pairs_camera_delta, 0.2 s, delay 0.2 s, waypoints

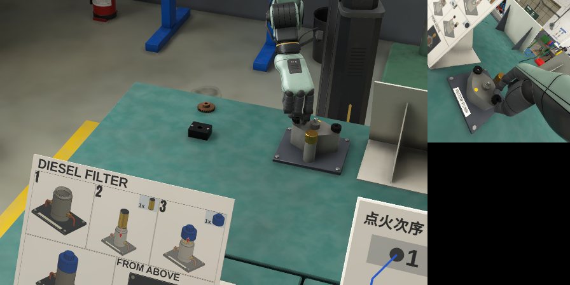R 222 -71 1881, -2 83 56, 19 56 -81, 7, tips 10 38 149, 30 75 150, 8 53 84, -13 50 75. Base. Camera 1099, 2 -82 -57

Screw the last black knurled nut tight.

position x=+0 y=+0 z=+0 rotation rx=+0.1 ry=+0.2 rz=-0.1 grip=-7 thumb thumb_x=+14 thumb_y=+11 thumb_z=-4 index index_x=-6 index_y=-9 index_z=-3 middle middle_x=+0 middle_y=+0 middle_z=+0 ring ring_x=+0 ring_y=+0 ring_z=+0 | base forward=+0 left=+0 turn_left=+0.0
